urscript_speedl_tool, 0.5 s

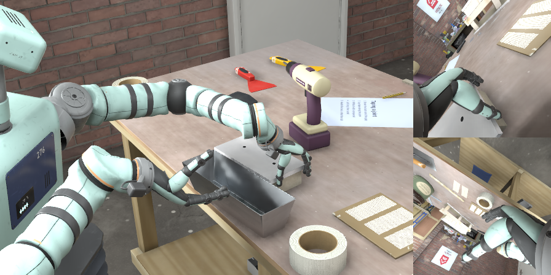R -24 534 897, 93 -27 23, 22 95 23, 81, tips 13 -9 104, 18 87 105, 3 87 105. L 155 777 1273, 1 100 0, -89 1 -47, 70, tips 14 2 105, 18 -81 106, 4 -82 105. Camera 823, -3 46 89, 100 7 0

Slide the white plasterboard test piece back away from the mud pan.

speedl(in_tool([0.001, 0.000, 0.000, 0.00, 0.00, 0.00]), a=5) # right
rq_move(0) # right
set_thumb([0.000, 0.000, 0.000]) # right
set_index([0.000, 0.000, 0.000]) # right
set_middle([0.000, 0.000, 0.000]) # right
speedl(in_tool([-0.046, 0.025, 0.000, 0.00, 0.00, 0.18]), a=5) # left
rq_move(12) # left
set_thumb([-0.002, 0.005, -0.001]) # left
set_index([0.000, -0.002, -0.001]) # left
set_middle([0.000, 0.000, 0.000]) # left
